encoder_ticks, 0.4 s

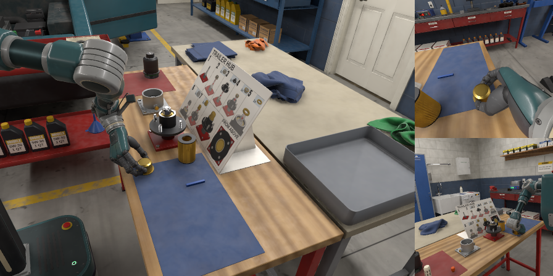R joints 87 38 -137 114 -126 101 48, 423 -302 24, 55 -37 -75, -56 -83 0, 39, tips 16 20 124, 24 74 125, 6 75 125, -10 40 61, -21 40 55. Torso joints 711. Base. Camera 237 -1024 633, 41 71 -57, 88 -47 4
3039,2486,494,3346,619,3200,2595,39,16,20,124,24,74,125,6,75,125,-10,40,61,-21,40,55,711,0,0,2048

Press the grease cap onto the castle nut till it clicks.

3100,2504,496,3409,620,3231,2563,25,17,46,117,22,59,122,5,59,120,-10,41,57,-21,40,53,711,0,0,2048
